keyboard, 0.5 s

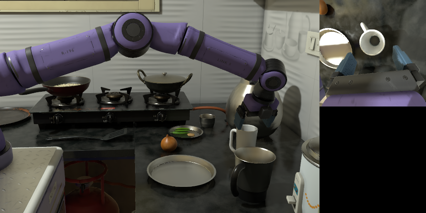R 302 373 1058, -12 91 40, 96 2 26, 94. Camera 541, 0 29 96, 100 0 0

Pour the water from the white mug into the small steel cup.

> a8 f45 w26
